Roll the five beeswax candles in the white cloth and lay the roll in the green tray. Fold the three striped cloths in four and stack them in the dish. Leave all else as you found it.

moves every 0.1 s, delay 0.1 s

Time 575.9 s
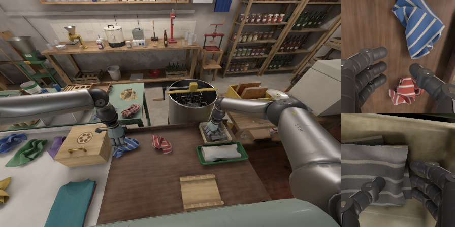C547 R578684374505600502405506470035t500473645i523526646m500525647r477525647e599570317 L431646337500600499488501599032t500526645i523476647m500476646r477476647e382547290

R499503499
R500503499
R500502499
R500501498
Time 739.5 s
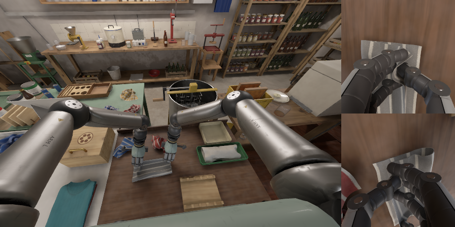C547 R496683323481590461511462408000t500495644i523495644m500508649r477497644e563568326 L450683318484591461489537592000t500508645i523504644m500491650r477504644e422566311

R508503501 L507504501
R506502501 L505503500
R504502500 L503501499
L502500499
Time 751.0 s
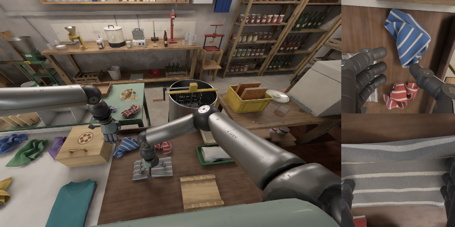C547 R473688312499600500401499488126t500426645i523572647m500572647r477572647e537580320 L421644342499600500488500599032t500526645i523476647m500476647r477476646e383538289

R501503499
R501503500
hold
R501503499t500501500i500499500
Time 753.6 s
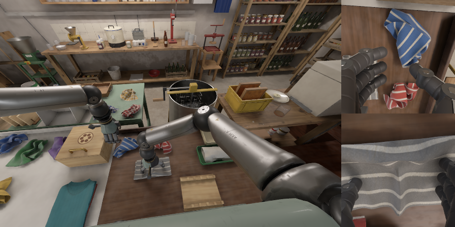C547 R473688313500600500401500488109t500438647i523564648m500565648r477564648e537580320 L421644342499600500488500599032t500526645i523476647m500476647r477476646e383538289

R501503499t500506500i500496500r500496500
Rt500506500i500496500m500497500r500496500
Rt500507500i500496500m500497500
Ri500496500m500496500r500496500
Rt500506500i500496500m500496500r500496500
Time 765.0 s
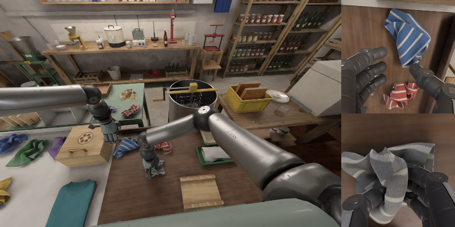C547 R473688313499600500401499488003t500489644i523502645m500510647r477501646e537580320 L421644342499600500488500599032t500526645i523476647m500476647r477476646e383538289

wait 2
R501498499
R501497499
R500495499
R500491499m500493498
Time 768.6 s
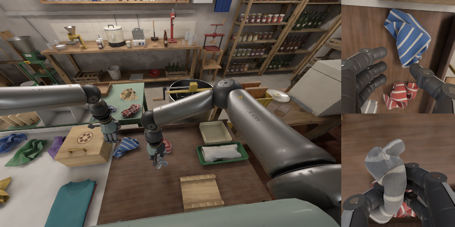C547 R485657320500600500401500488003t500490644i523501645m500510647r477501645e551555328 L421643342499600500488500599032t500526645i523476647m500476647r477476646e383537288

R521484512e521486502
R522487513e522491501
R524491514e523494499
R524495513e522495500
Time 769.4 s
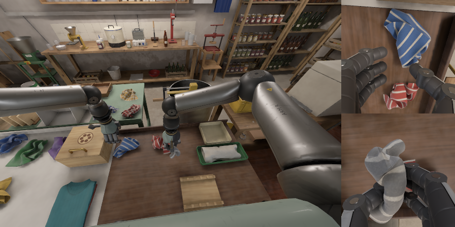C547 R504651333500600500401500488003t500490644i523501645m500510647r477501645e571549328 L421644342499600500488500599032t500526645i523476647m500476647r477476646e383538289

R525498514
R524498515
R524499515
R525499515
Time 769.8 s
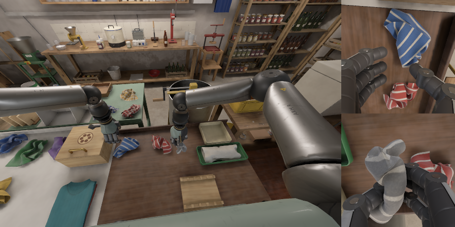C547 R514651340500600500401500488003t500490644i523501645m500510647r477501645e580548326 L421644342499600500488500599032t500526645i523476647m500476647r477476646e383538289

R525498515
R524497514e513494496
R524498514
R524498515
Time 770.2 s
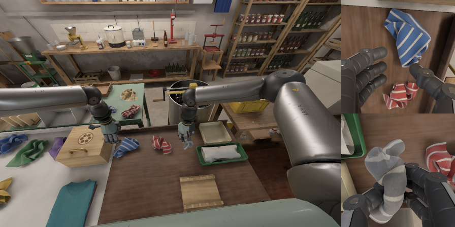C547 R525652347500600500401500488003t500490644i523501645m500510647r477501645e587548324 L421646342499600500488500599032t500526645i523476647m500476647r477476646e383538289

R524499515
R524498515
R524498514
R524498514
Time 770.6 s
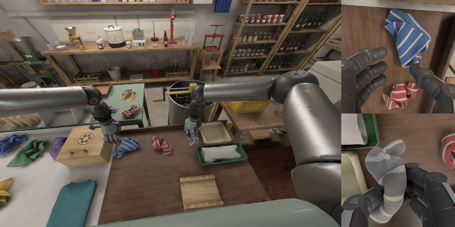C547 R535651354500600500401500488003t500490644i523501645m500510647r477501645e593547321 L421646342499600500488500599032t500526645i523476647m500476647r477476646e383538289

R525498514
R525499513501500499500
R525500512
R525501512500500498500
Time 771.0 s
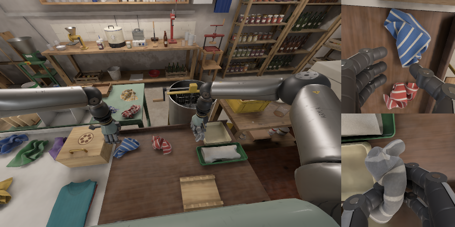C547 R546651361500600501401500488003t500490644i523501645m500510647r477501645e598547319 L421646342499600500488500599032t500526645i523476647m500476647r477476646e383538289

R526501511500500498500
R526502509501500498500
R527503509501500497500
R527503509
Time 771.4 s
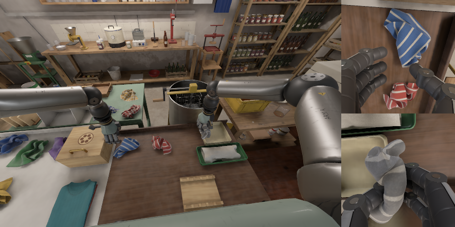C547 R557653366504600501401504488003t500490644i523501645m500510647r477501645e601547318 L421646342499600500488500599032t500526645i523476647m500476647r477476646e383538289

R526502509500500498500
R526502509500500497500
R526502509501500497500
R526502509501500498500
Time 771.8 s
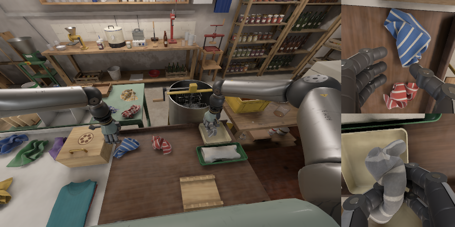C547 R569654371507600501401507488003t500490644i523501645m500510647r477501645e603548317 L421646342499600500488500599032t500526645i523476647m500476647r477476646e383538289

R527502509501500498500
R526502509500500497500
R525503508500500497500
R525503509501500497500
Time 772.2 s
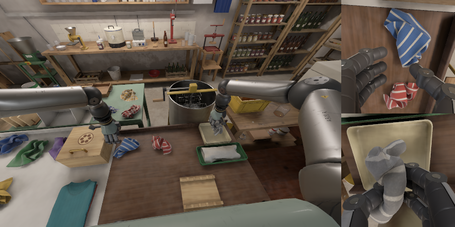C547 R581656375511599501401511489003t500490644i523501645m500510647r477501645e604549316 L420646342499600500488500599032t500526645i523476647m500476647r477476646e383538289

R525503509501500497500
R525505508501500496500
R524509506501500494500
R522513505501500493500
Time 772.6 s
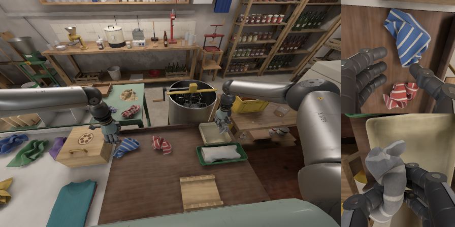C547 R592659379517599502402517489003t500490644i523501645m500510647r477501645e603551317 L420646342499600500488500599032t500526645i523476647m500476647r477476646e383538289

R519517503501500492500
R516520502501499491500
R511520501501499492500e488522504
R507518500502500494500e492524503
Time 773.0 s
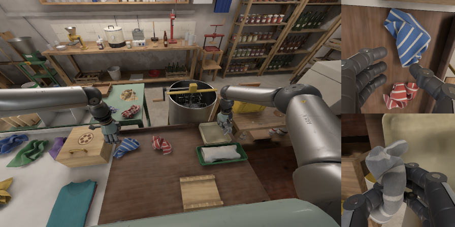C547 R599667381528596503405528488003t500490644i523501645m500510647r477501645e599558319 L421645342499600500488500599032t500526645i523476647m500476647r477476646e383538288

R504514499e494519502
R502508499e494513503
R501505498
R499501498500500500500
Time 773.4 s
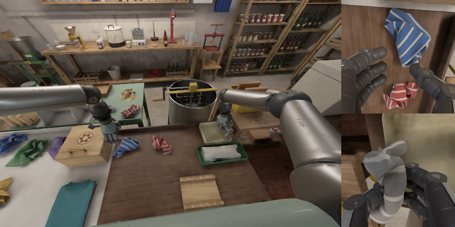C547 R600671381531595504406531489003t500490644i523501645m500510647r477501645e598562319 L421644342499600500488500599032t500526645i523476647m500476647r477476646e382538288

hold
hold
hold
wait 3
R499498498
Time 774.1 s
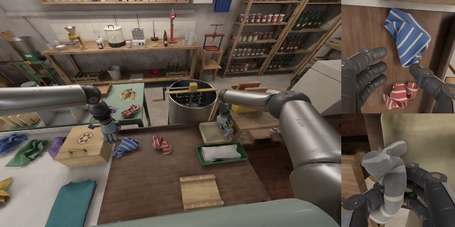C547 R600671381531595504406531489003t500490644i523501645m500510647r477501645e598562319 L420644342499600500488500599032t500526645i523476647m500476647r477476646e383538288

hold
hold
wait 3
R500500499500500499500
R500501499500500497500
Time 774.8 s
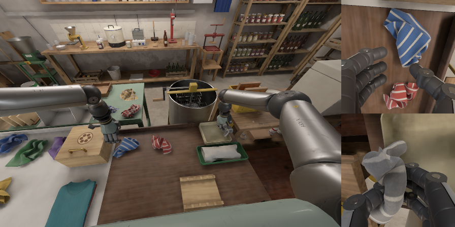C547 R600671381531595504406531489003t500490644i523501645m500510647r477501645e597562319 L420644342499600500488500599032t500526645i523476647m500476647r477476646e382538288

R500502499501500495500
R499503499501500494500
R499505499501500493500
R500506499501500492500
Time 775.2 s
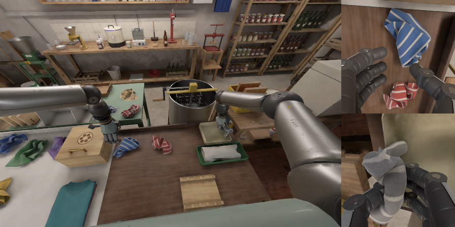C547 R600673381539592505409539489003t500490644i523501645m500510647r477501645e593564321 L421644342499600500488500599032t500526645i523476647m500476647r477476646e383538288

R499506498501500491500
R497506498500500492500
R495506499500500495500
R494505498501500497500
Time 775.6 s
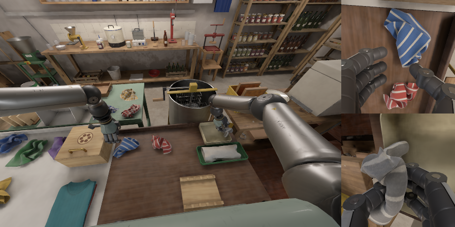C547 R599676381549587505413549490003t500490644i523501645m500510647r477500645e585569323 L421644342499600500488500599032t500526645i523476647m500476647r477476646e383538288

R493505497
R493504498
R493504498
R492504498
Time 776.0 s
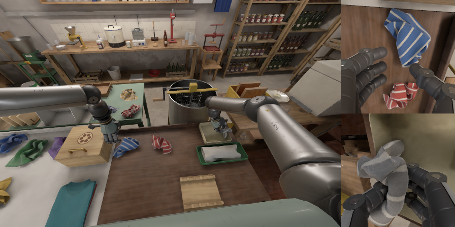C547 R596679381550587506414550490003t500490644i523501645m500510647r477500645e583571323 L421644342499600500488500599032t500526645i523476647m500476647r477476646e383538288

R492504498
R492504497500500501500
R492503497500500502500
R492502498500500502500
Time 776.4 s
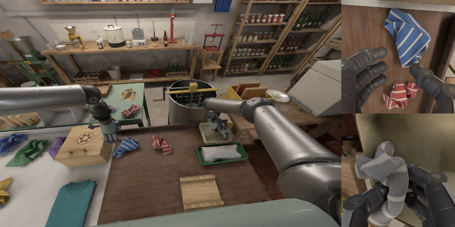C547 R593681380549587505413549490003t500490644i523501645m500510647r477500645e581572323 L421644342499600500488500599032t500526645i523476647m500476647r477476646e383538288

R491502498500500503500
R491502498500500503500
R492502497500500503500
R492502497
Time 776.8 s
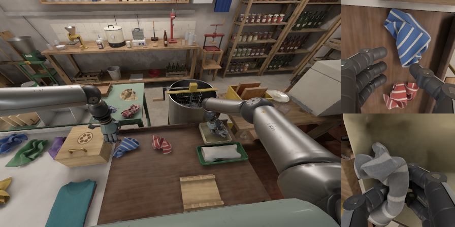C547 R588682380545589505411545490003t500490644i523501645m500510647r477500645e581573323 L421644342499600500488500599032t500526645i523476647m500476647r477476646e383538288

R493502498499500502500
R494501498499500502500
R496501498500500502500
R497501498
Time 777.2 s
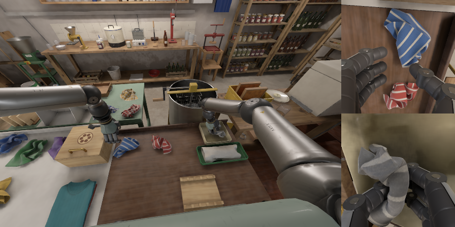C547 R586683379543590505410543489003t500490644i523501645m500510647r477500645e580573323 L421644342499600500488500599032t500526645i523476647m500476647r477476646e383538288

R498500498
hold
hold
hold
R501499499500500502500
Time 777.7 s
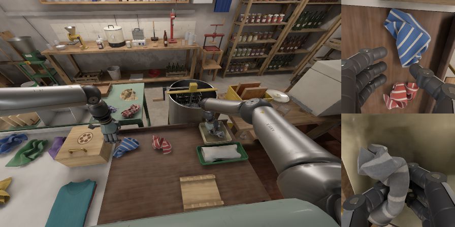C547 R585684379542591505410542489003t500490644i523501645m500510647r477500645e580573323 L421644342499600500488500599032t500526645i523476647m500476647r477476646e383538288

R501499499500500503500
R502500498500500504500
R502501498500499505500
R502501498499499507500
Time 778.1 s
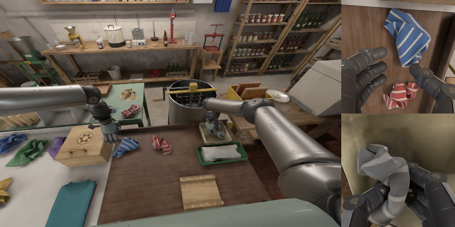C547 R585684379538593504408538489003t500490644i523501645m500510647r477500645e584573322 L421644342499600500488500599032t500526645i523476647m500476647r477476646e383538288

R502501498499500508500
R502501499499500507500
R501501499500500506500
R501500498500500505500
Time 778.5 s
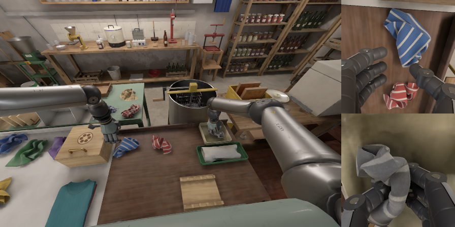C547 R586685380528596503405528488003t500490644i523501645m500510647r477500645e589572321 L421644342499600500488500599032t500526645i523476647m500476647r477476646e383538288

R501500498
R500500499500500501500
R500499499500500501500
hold
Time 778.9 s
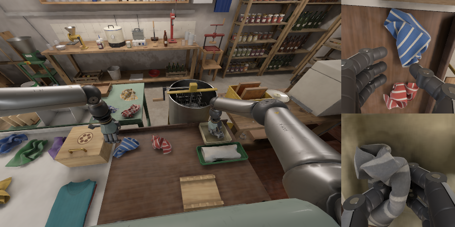C547 R586685380524597503404524488003t500490644i523501645m500510647r477500645e590572320 L421644342499600500488500599032t500526645i523476647m500476647r477476646e383538288

R500499498
Rr500497499
R499500498500500501500t500506497i500502500m500495498r500501500
R497500498499500503500t500502499i500505501m500497499r500505501
R497499498499500507500t500496500i500511502m500502499r500512501
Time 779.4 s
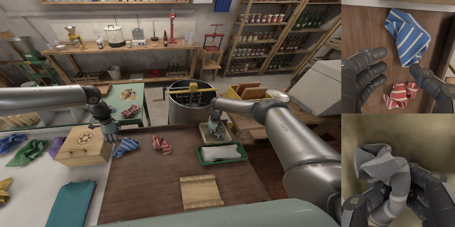C547 R585686379522597503403522488003t500490644i523501645m500510647r477501646e590572320 L421644342499600500488500599032t500526645i523476647m500476647r477476646e383538288

R498498498499501509500t500498501i500508502m500499499r500508501
R499498498499500510500t500495501i500508501m500503499r500509500
R498498498499500510500t500497501i500503500m500501500r500503500
R498498498499500510500t500495500i500505500m500504500r500505500
